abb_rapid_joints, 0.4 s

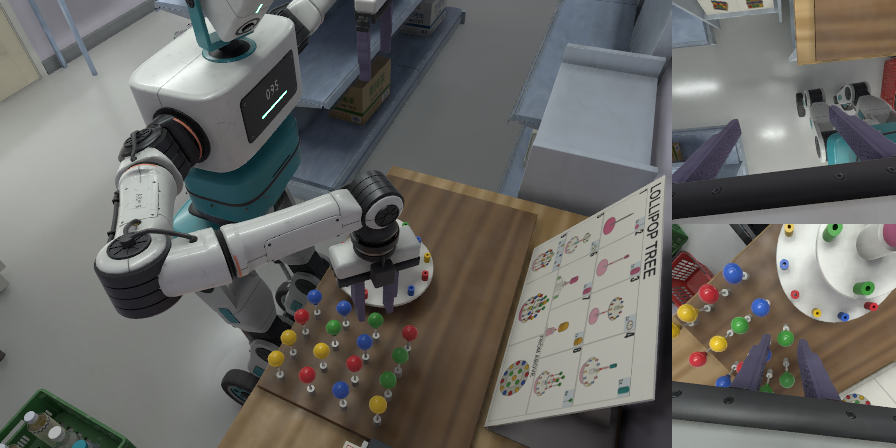R joints 110 53 -105 103 -78 89 -82, 453 -263 124, -1 0 -100, 75 66 0, 39. L joints 137 76 -93 132 129 -113 64, 250 299 259, 0 0 -100, 0 -100 0, 128. Torso joints 357. Base. Camera 612 -690 823, -31 61 -73, 92 40 -6
T_ROB_R: MoveAbsJ [110.3,52.7,-105.1,103.2,-77.5,88.6,-82.3], vmax, fine, tool0;
T_ROB_R: g_MoveTo 39.3;
T_ROB_L: MoveAbsJ [137.5,75.8,-93.3,131.7,129.2,-112.5,63.7], vmax, fine, tool0;
T_ROB_L: g_MoveTo 128.0;
Set_torso [356.7];
Set_base [0.0,0.0,0.0];

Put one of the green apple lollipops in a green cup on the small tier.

T_ROB_R: MoveAbsJ [109.9,52.7,-105.2,103.4,-77.9,88.2,-82.1], vmax, fine, tool0;
Set_base [-0.2,0.0,0.0];
